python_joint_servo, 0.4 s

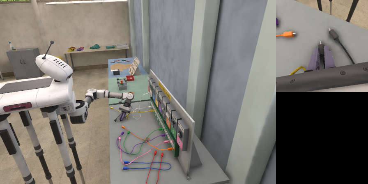R joints -75 93 95 101 52 104 117, 583 134 16, -54 -37 -76, -57 82 0, 13. Torso joints 565. Base. Camera 375 -1157 879, 26 87 -42, 95 -30 -4
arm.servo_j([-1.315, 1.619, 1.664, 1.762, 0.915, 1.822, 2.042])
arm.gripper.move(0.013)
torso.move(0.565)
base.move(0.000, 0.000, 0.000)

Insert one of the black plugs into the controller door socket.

arm.servo_j([-1.388, 1.635, 1.628, 1.838, 0.845, 1.722, 1.859])
arm.gripper.move(0.000)
